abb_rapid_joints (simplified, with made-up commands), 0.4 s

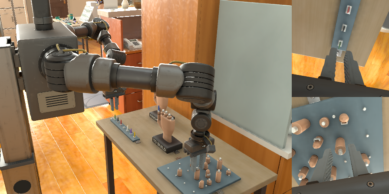R joints 90 38 -123 94 -57 -2 48, 517 -326 68, 0 0 -100, -99 -13 0, 30. L joints 91 42 -124 126 -61 -19 87, 377 290 86, 0 0 -100, -99 -13 0, 15. Torso joints 790. Base. Camera -26 -1089 749, 36 85 -39, 92 -40 -1
T_ROB_R: MoveAbsJ [90.4,37.7,-123.1,93.5,-57.3,-1.6,48.0], v10, fine, tool0;
T_ROB_R: g_MoveTo 30.0;
T_ROB_L: MoveAbsJ [91.0,42.2,-124.3,126.4,-61.4,-18.6,86.5], v10, fine, tool0;
T_ROB_L: g_MoveTo 15.1;
Set_torso [790.1];
Set_base [0.0,0.0,0.0];

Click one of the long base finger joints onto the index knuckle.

T_ROB_R: MoveAbsJ [90.4,37.6,-123.1,93.4,-57.3,-1.5,48.0], v10, fine, tool0;
T_ROB_R: g_MoveTo 0.0;
Set_base [0.1,0.0,0.0];
